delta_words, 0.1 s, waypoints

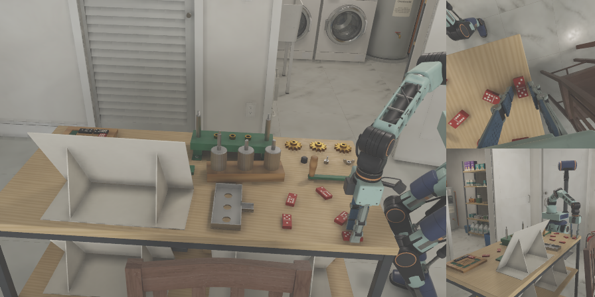R 384 762 852, -1 100 1, -5 1 -100, 40. Base. Camera 794, 1 51 86, 100 -3 0

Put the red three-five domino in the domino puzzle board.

R down 3 tipaway 0 B500500500
